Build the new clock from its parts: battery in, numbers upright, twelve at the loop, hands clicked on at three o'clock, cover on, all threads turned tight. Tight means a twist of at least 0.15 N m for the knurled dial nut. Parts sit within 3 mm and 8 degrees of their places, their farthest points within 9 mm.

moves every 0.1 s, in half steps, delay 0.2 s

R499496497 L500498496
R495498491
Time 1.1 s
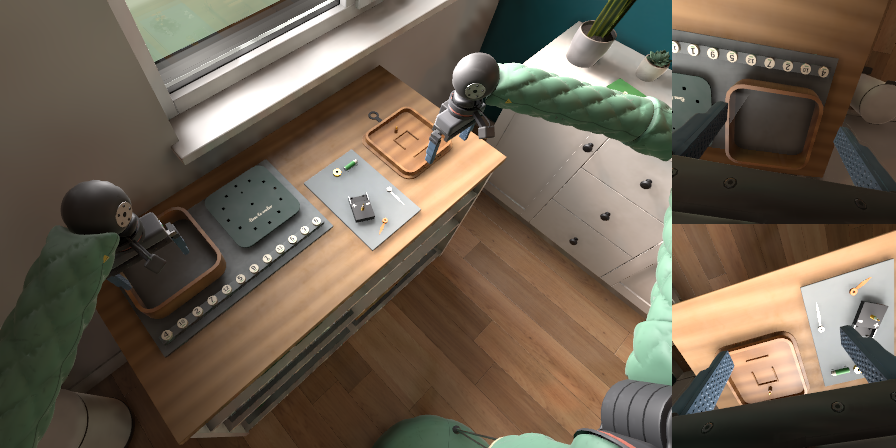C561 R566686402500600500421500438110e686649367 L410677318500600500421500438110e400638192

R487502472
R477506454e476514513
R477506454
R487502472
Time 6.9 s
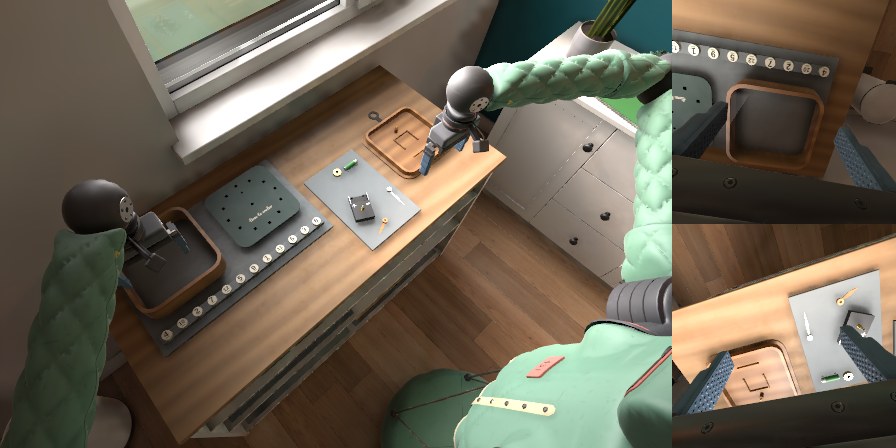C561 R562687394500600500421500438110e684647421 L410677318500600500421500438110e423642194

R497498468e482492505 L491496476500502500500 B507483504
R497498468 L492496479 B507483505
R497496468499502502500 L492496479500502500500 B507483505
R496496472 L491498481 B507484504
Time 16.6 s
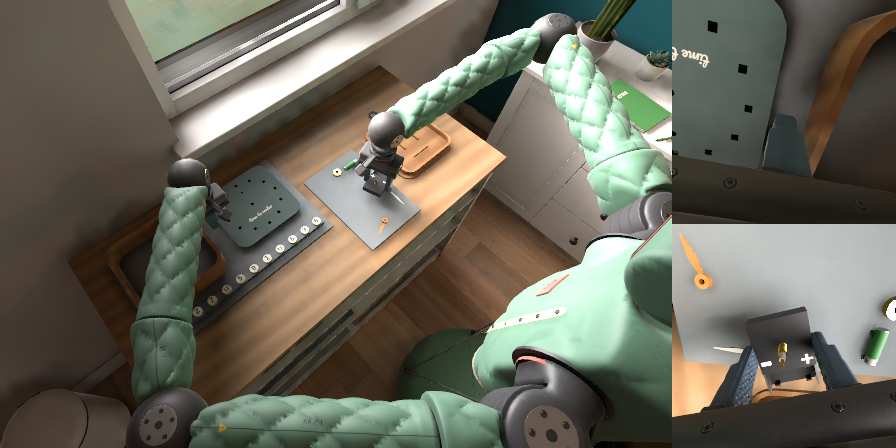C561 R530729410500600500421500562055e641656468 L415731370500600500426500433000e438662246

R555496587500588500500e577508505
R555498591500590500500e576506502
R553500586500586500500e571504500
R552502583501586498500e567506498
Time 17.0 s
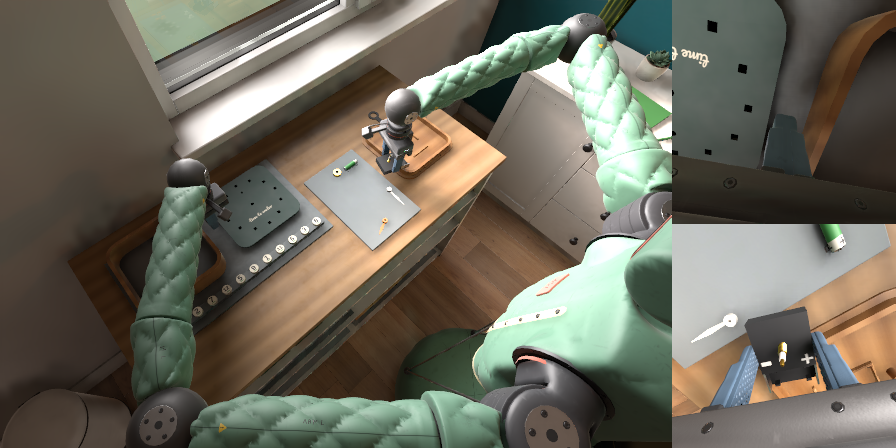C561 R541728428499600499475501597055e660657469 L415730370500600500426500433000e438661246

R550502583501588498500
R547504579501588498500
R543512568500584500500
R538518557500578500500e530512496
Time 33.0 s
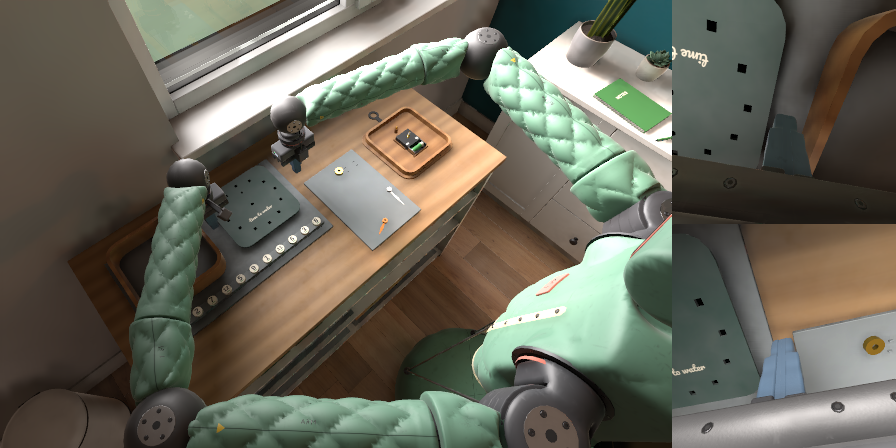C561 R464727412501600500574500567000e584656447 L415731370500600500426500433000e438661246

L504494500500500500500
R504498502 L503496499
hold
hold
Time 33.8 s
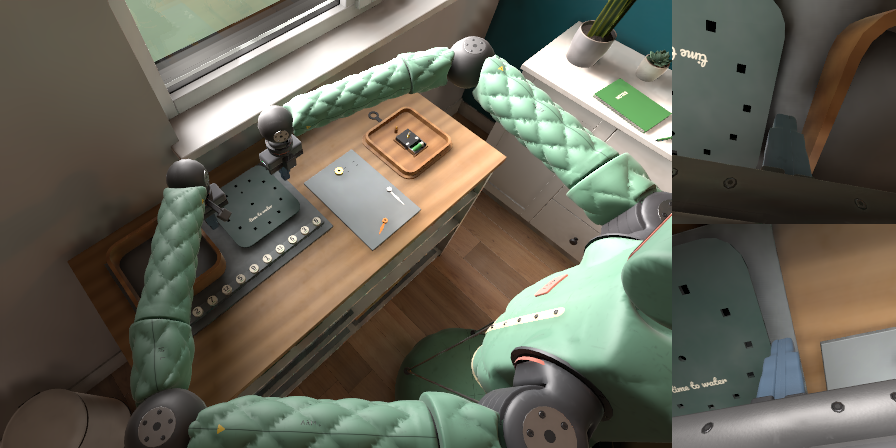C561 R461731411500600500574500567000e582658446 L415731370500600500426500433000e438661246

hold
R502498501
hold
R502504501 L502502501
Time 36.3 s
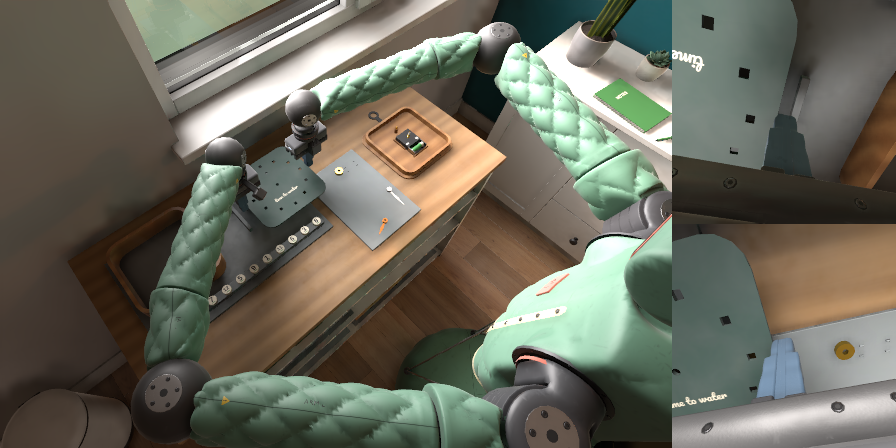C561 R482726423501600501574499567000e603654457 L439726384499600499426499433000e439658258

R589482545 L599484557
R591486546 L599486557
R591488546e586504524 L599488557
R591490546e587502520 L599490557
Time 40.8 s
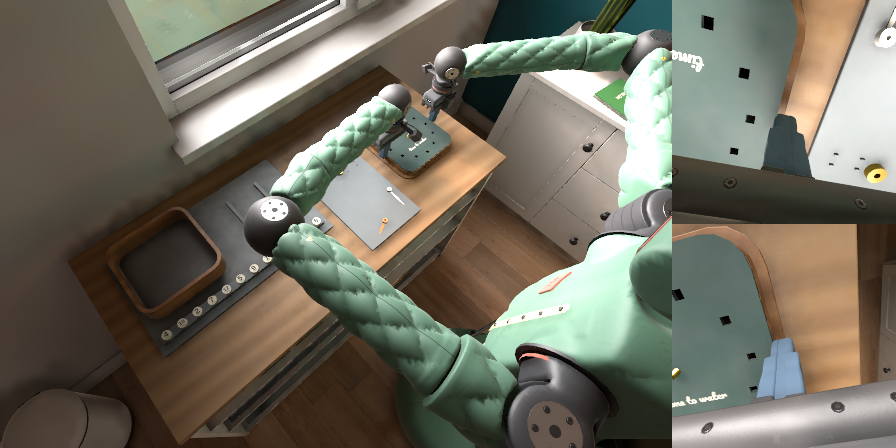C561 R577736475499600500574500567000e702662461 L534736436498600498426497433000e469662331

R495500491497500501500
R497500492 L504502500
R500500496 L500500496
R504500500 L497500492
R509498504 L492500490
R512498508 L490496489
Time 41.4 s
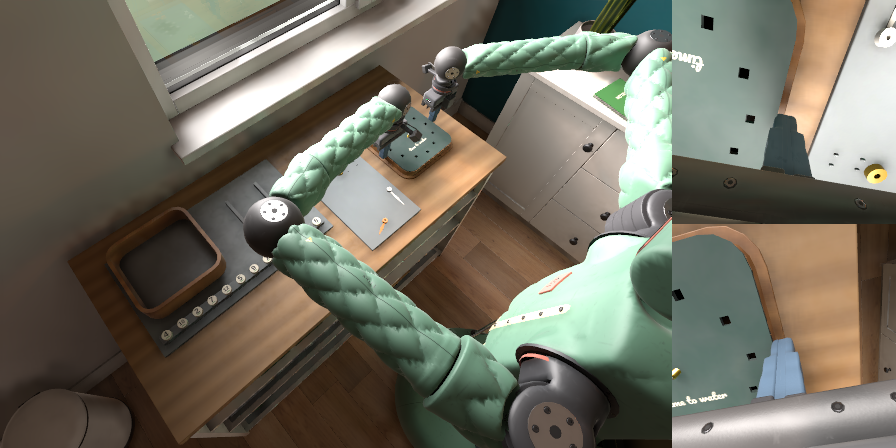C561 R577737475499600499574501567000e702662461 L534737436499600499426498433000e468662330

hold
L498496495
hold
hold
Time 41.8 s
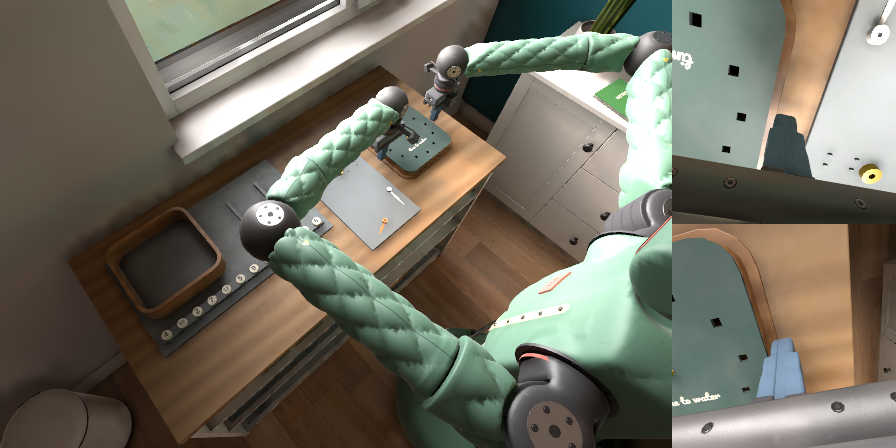C561 R579737476499600499574502567000e703663461 L533737435499600499426498433000e467662329

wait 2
R500496496 L500496496
R498496495
R498496495
L499498497
hold
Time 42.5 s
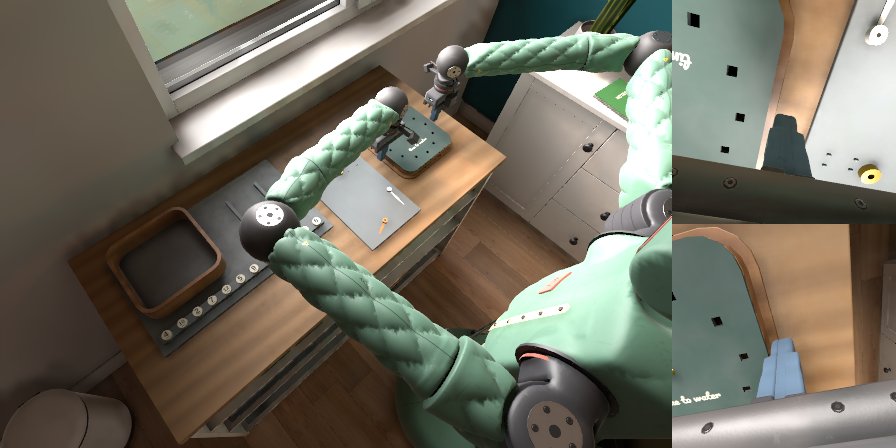C561 R578737476499600499574502567000e703663461 L532737434499600499426498433000e467662329

hold
R501488498 L498478495500496500533
R499480497500500500540 L492460488500490500500
R498468495500494500540 L469450466502472501500
R495462491500486500540 L446454440502454501500
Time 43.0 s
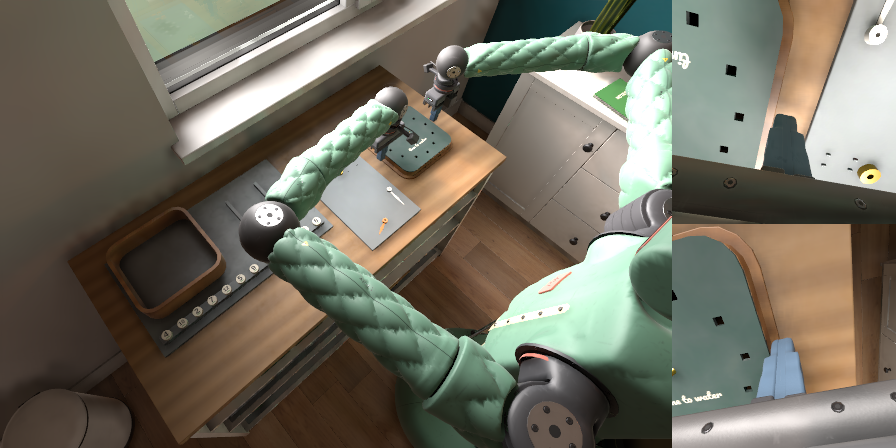C561 R578736476499600499574502567000e703662461 L532735434499600499427498431003e466660327

R483458485502476501532 L425462419500444500500
R471460478502468501500 L417472411500442500500
R457466469501460498500e449486514 L411478406500440500500e449486404
R451472464501458498500e441486517 L413482407500442500500
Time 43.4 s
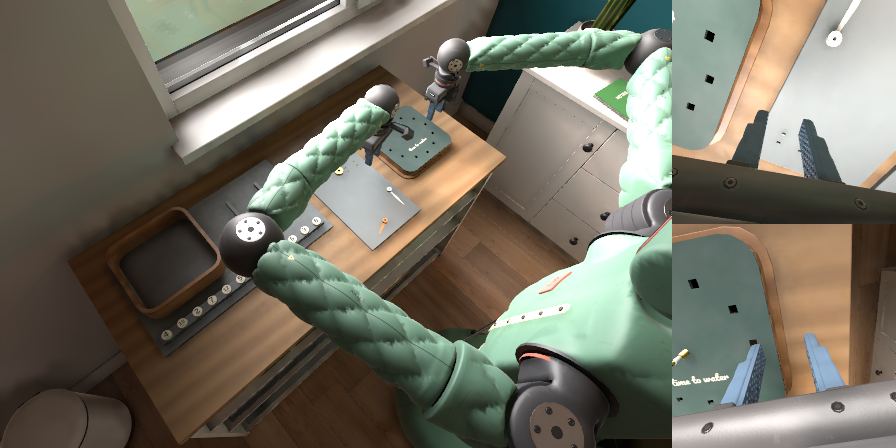C561 R576729474499600499565502576042e701661462 L520726422499600499453499412033e455656311

R444478459500458500500e433486517 L411484406500442500500
R443484456500460500500 L413484407500444500500
R442488458500462500500 L413486407500446500500
R442490458500462500500 L411488406500446500500
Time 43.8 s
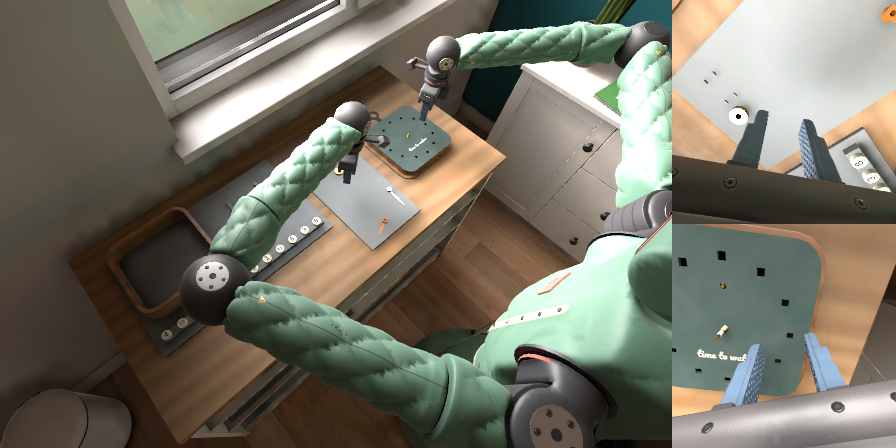C561 R565724467500600499541501591042e690657465 L502723403499600499493499400033e446653288

R440494457500464500500 L412490404500446500500e477500392
R441498455500466500500 L416490406500448500500e483498398
R441500455500464500500 L412490404500446500500e488502397
R441500455500464500500 L411492406500446500500e491508395
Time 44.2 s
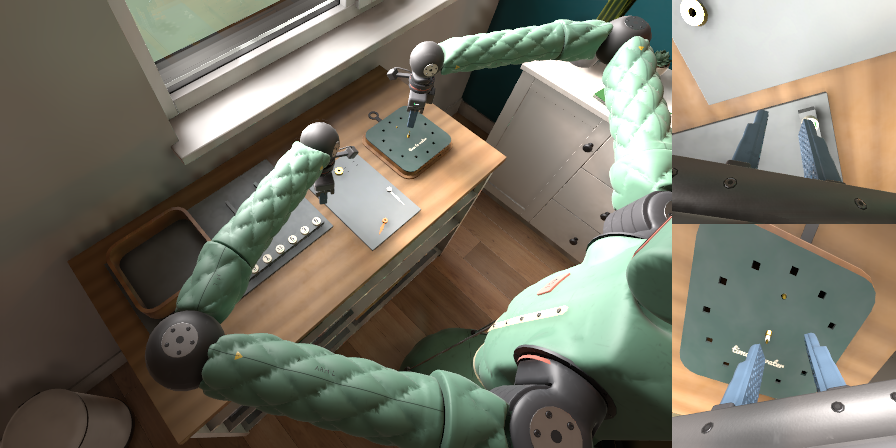C561 R553723459500600499515501599042e677656467 L483721385500600500531500405033e440652263

R440500457502466501500 L411492406500446500500e497506397
R440500457502468501500 L411492406500446500500
R442500458500468500500 L413492407500448500500
R442502458500466500500 L413494407499448502500
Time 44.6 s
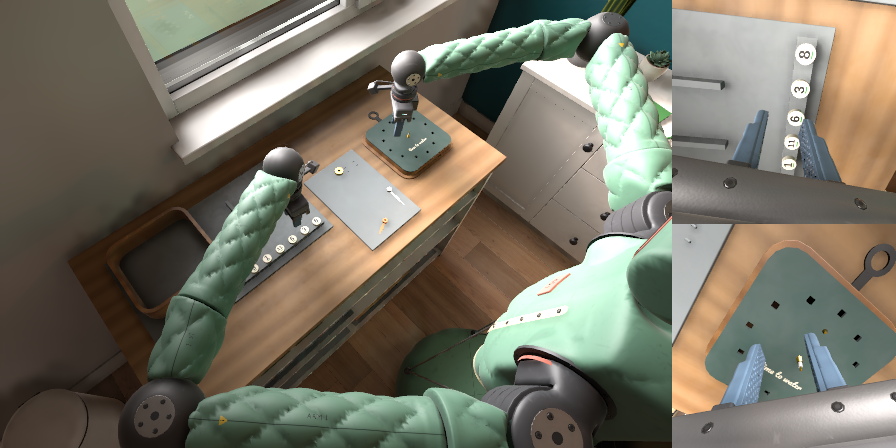C561 R540724450500600500490500599042e663656468 L465720366500600500565500424033e439652240

R440504457499466502500e419502498 L410496404499446502500e512508413
R443504456499466502500 L413496407500446500500e514506416
R444504459500466500500 L415496408500446500500e516510422
R442508458500466500500 L415498408500444500500e517514429
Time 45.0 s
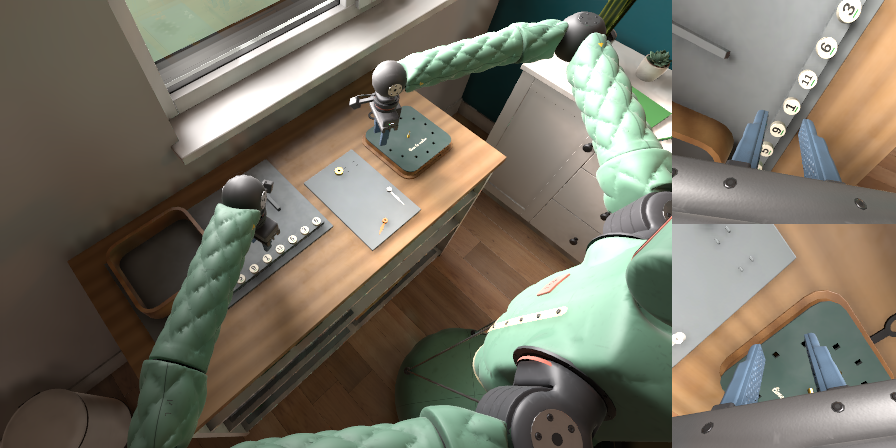C561 R528725442500600499467501594042e649655468 L446720347500600500588500453033e441654218

R442508458500466500500 L413500407499444502500e518516431
R442508458501464503500 L413502407499444502500e519514440
R444510459501464503500 L415506408499442502500e519516445
R447512462500464500500 L416506411499442502500e518514451
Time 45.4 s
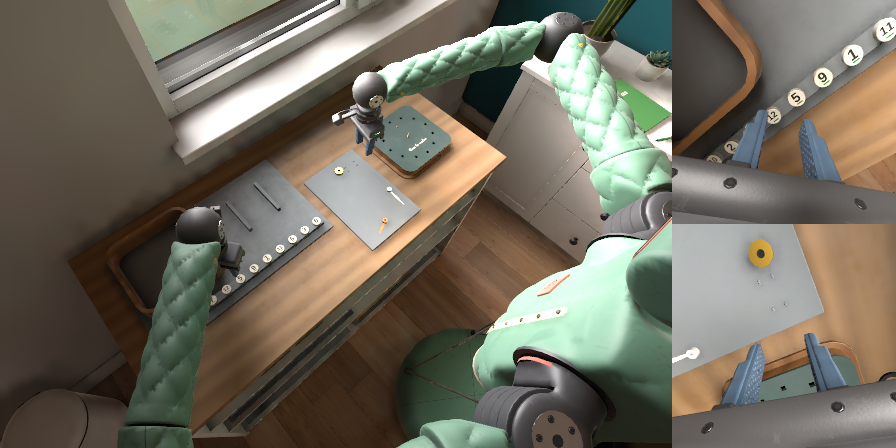C561 R515727433501600500444501583042e635656467 L427720328500600500600500492033e446656201

R451516467500466500500 L416512411500440500500e517510459
R459518470499468502500 L419518412500438500500
R469520477499472502500 L425528419499438502500
R479518484500478500500 L437536431499442502500
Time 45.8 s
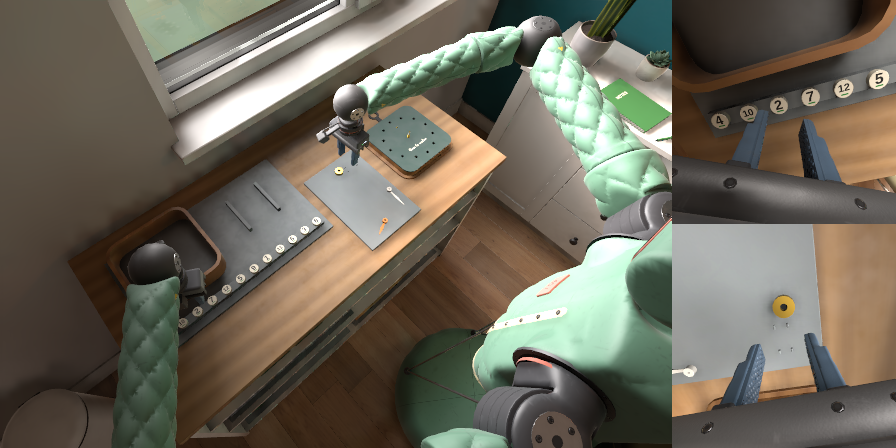C561 R504730426500600500425500567042e623658464 L409723309501600500594500534033e451659188

R489514491502486501500 L462536458499458502500
R497512497500490500500 L481530478499472502500
L496516494499488502500
R502500501499498502500
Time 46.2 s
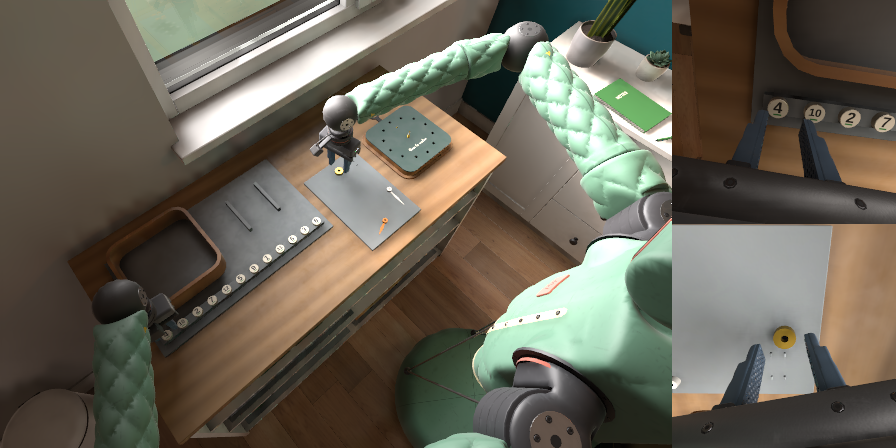C561 R500734423500600500417500555042e618660463 L397731297500600500576500565033e453662184

hold
hold
hold
hold
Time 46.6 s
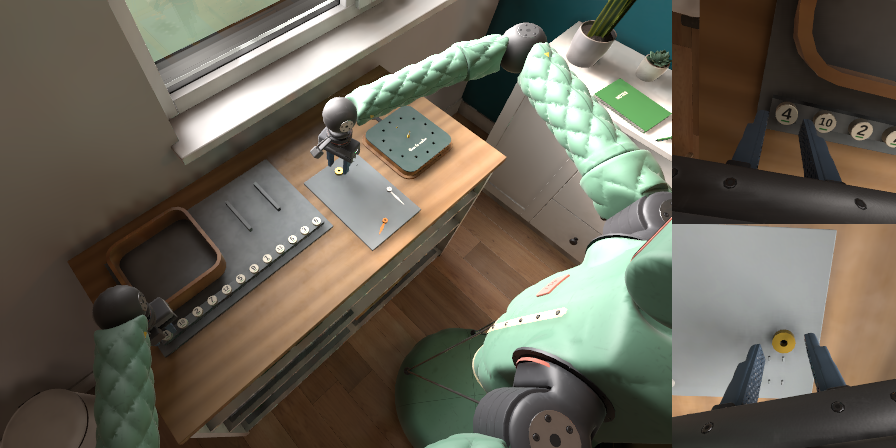C561 R499735423500600500416500554042e618660463 L397732297500600499574501567033e453662184

R504498502 L503496503
R505498503 L505496504
R505498503
hold
hold
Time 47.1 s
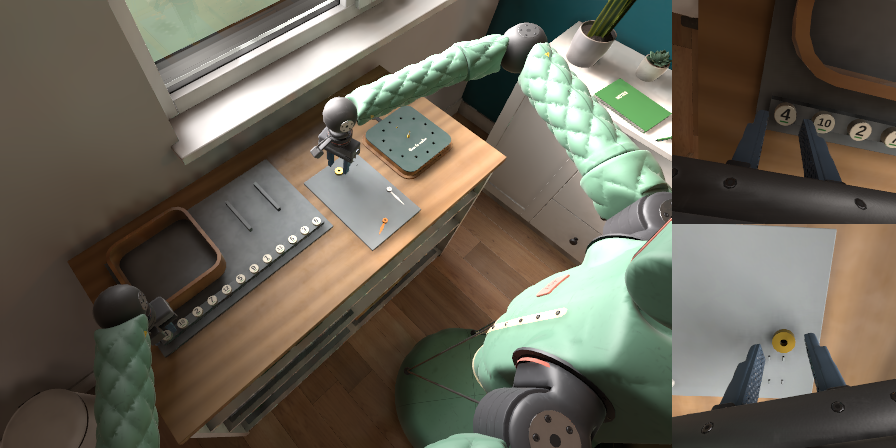C561 R500735423500600500416500554042e619660464 L397732297500600499574501567033e453662184

R504508502
R504520502
R504524502
R502518501
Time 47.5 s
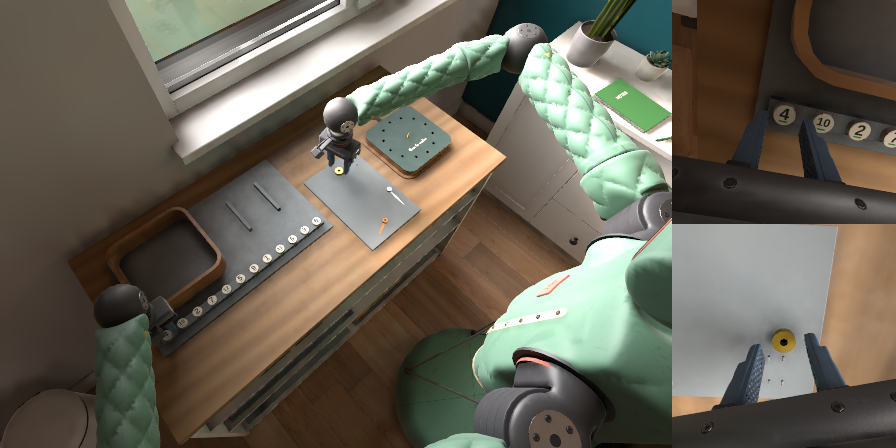C561 R500737423500600500416500554042e619661464 L397732297500600500574501567033e453662184

R503510499
R503504499
R503500499
R502498501500500500460
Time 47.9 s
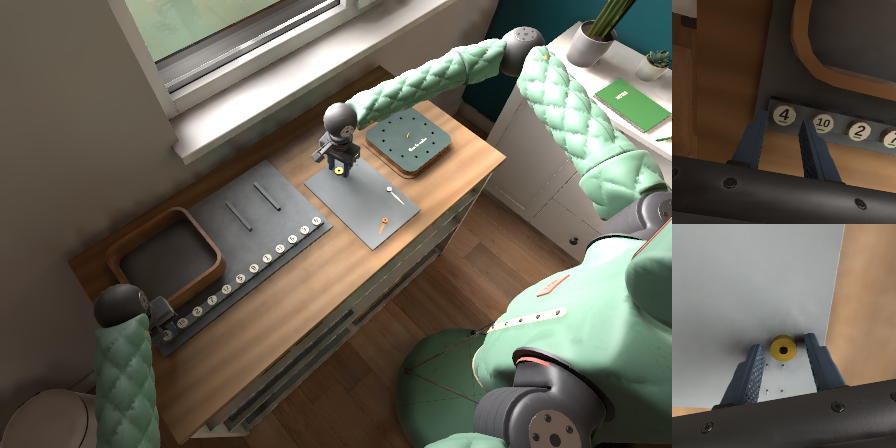C561 R500740423500600500416500554042e619663464 L397732297500600499574501567033e453662184

R503498499500500500460
R503498499500500500460
R504498500500500500472
hold
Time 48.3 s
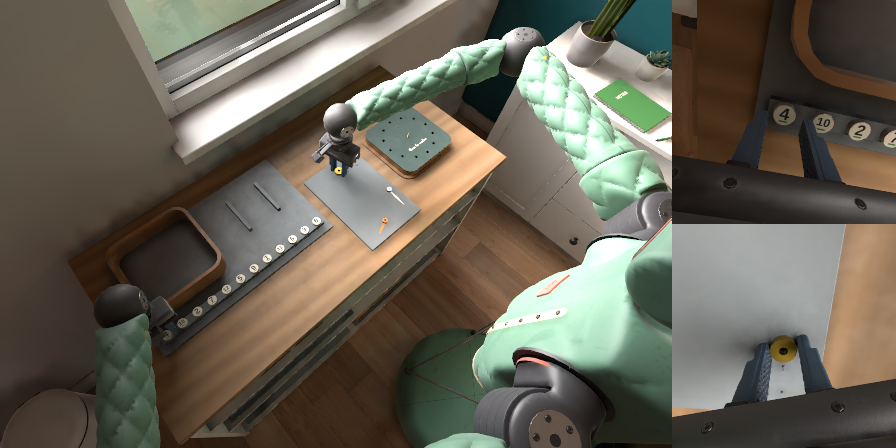C561 R500740423500600500416500554025e619663464 L397732297500600499574501567033e453662184

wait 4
R505480503500492500500
R516464508500478500500
R542452524500454500500
R569454541500432500500e563482516
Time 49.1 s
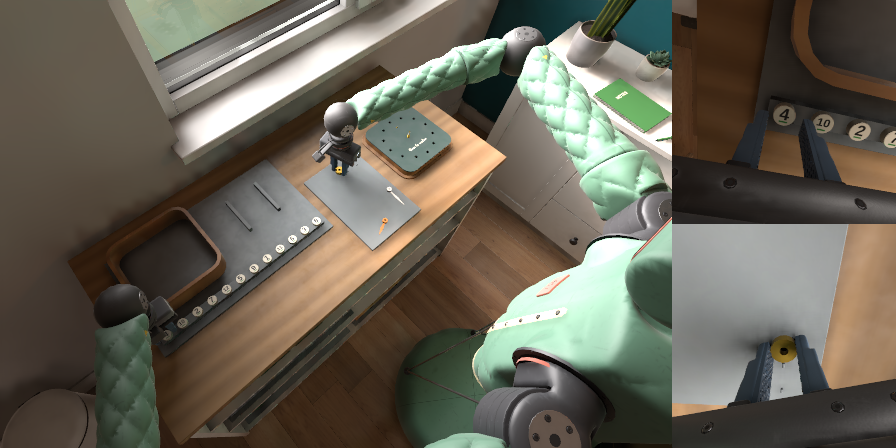C561 R501737424500600500412500548025e620662464 L397732298500600499574501567033e453662184

R596456555500418500500e590484519
R609462564500412500500e606488518
R616468569500410500500e619494515
R614472568498410499500
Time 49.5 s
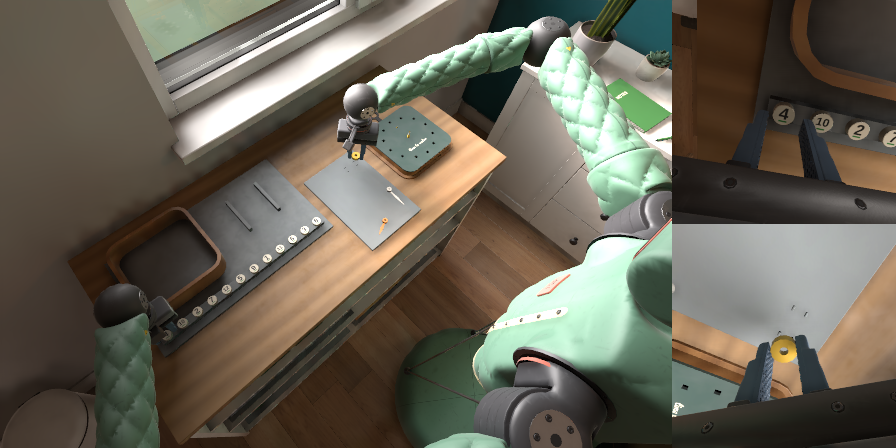C561 R519729434500600500400500496025e640658468 L397732298500600500574501567033e453662184

R614474568501408498500
R615482566501408498500
R605492559501412498500e604504495
R590500553500418500500
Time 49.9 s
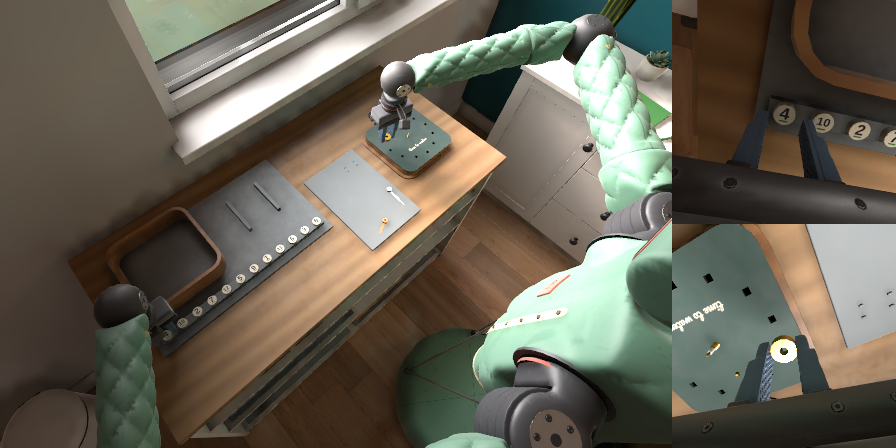C561 R542724447500600500422500437025e666658468 L397732297500600500574501567033e453662184

R557510533500438500500 L502496501
R533518520501458498500
R512512508501480498500
hold
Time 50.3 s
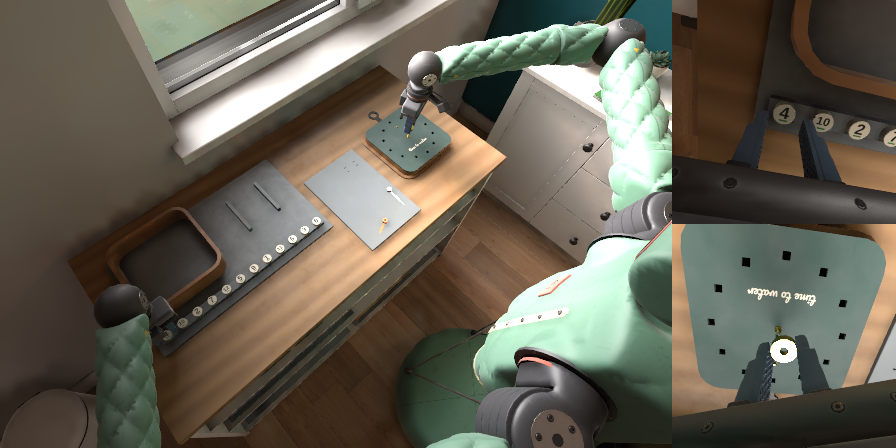C561 R555726455500600500459500409025e681659467 L397732297500600500574501567033e453662184

R503496499
hold
hold
hold
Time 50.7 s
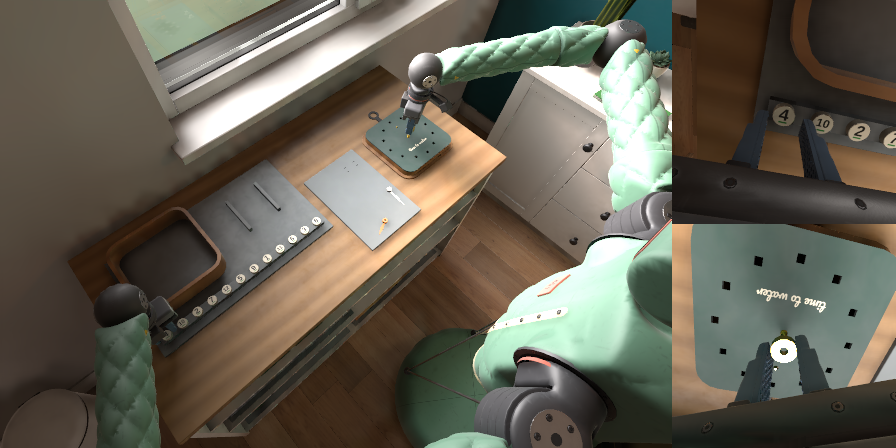C561 R556727455500600500461500408025e681660467 L397732298500600499574501567033e452662184

R502508501
R502520501
R502528501
R502526501
R503522499
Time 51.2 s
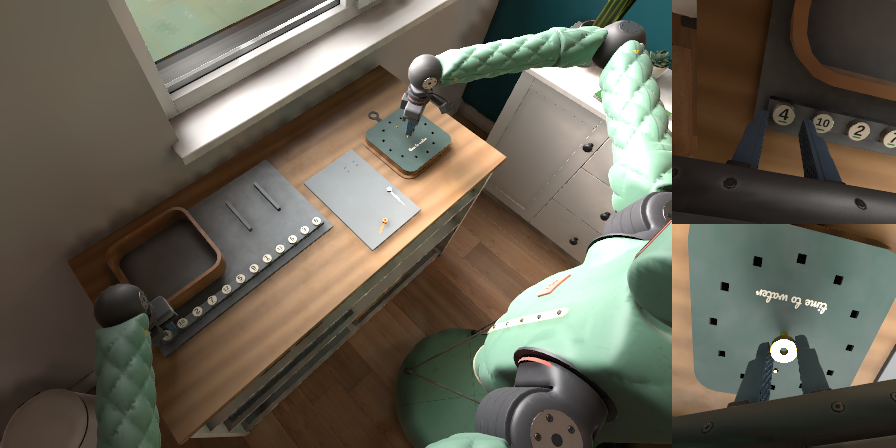C561 R556730455500600500461500408025e681661467 L397732298500600499574501567033e452662184

R503518499
hold
hold
hold
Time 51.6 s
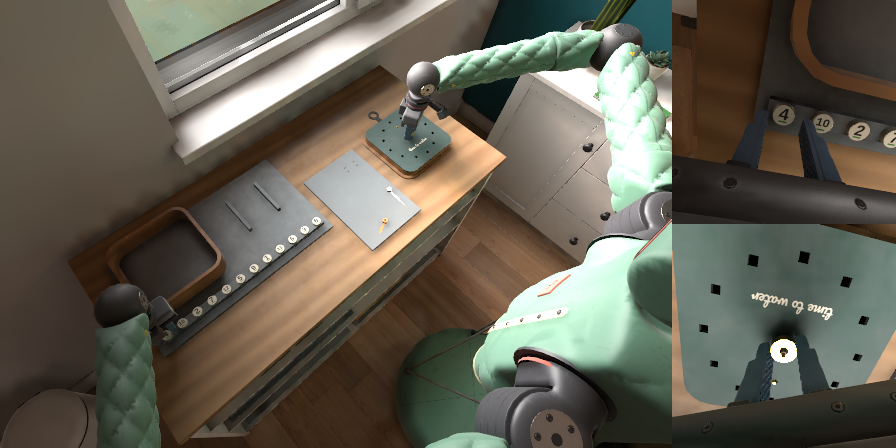C561 R556734455500600500461500408025e681663467 L397732298500600499574501567033e453662184

R502498501499528502500e488498501
R502498501499560502500
R502498501500590500500
R503498499500604500500e490506502
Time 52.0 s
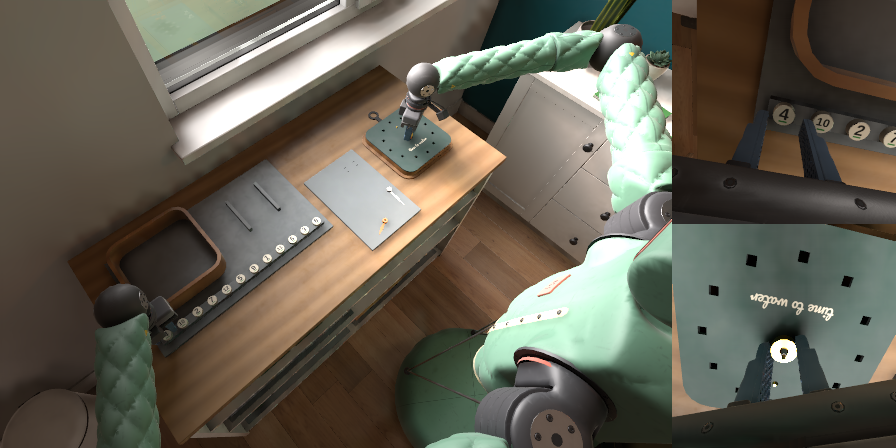C561 R556734455500600500450500414025e681662467 L397732298500600499574501567033e453662184

R503498499500616500500
R502498501499616502500e488500501
R500498500499616502500
R500498500500616500500
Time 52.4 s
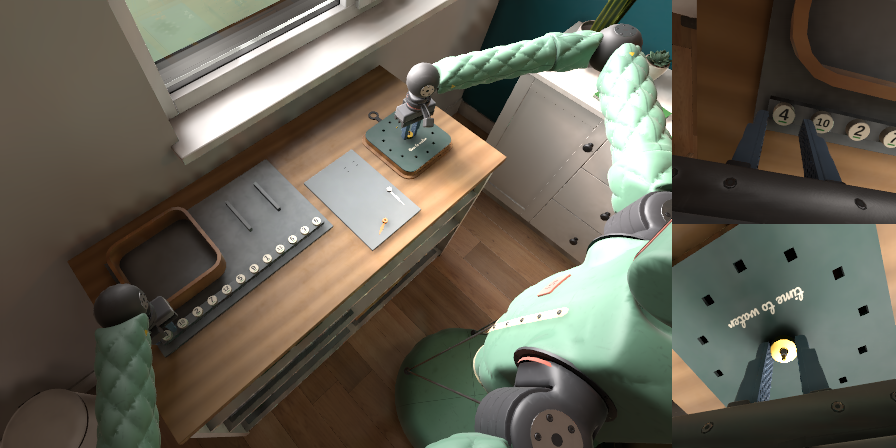C561 R556734455500600500404501471025e681663467 L397732298500600499574501567033e452662184

R502498501500616500500e490504502
R502498501499616502500
R502498501501614503500e493500501
R502498501502616501500
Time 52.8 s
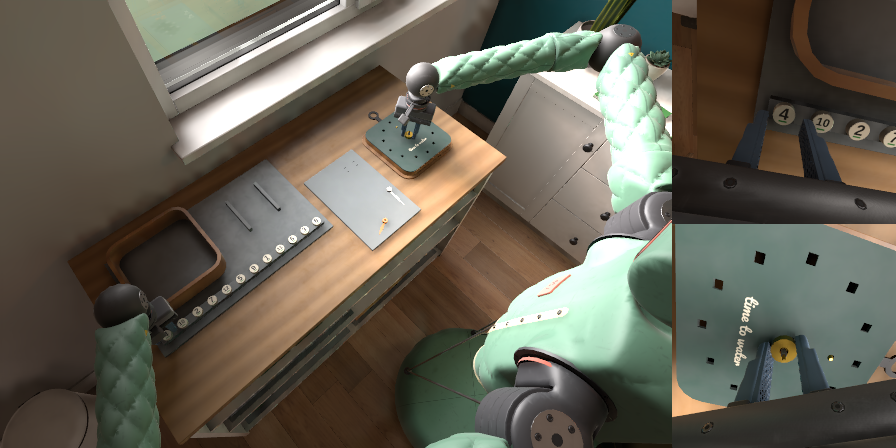C561 R556734456500600500414500551025e681663467 L397732298500600499574501567033e452662185

R502498501500616500500
R502498501500616500500e488504501 Le494500513
R502498501500616500500
R502498501500618500500e490502502
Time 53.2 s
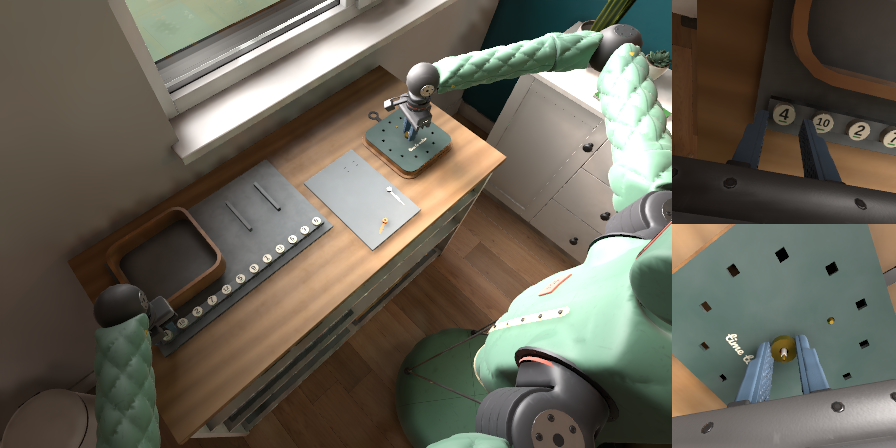C561 R556734456500600500478500598025e681663467 L397732298500600500574501567033e452661185

R502498501500616500500 Le494502513
R502498501502616501500e490502502
R503500499502616501500 Le493512510
R502498501500616500500
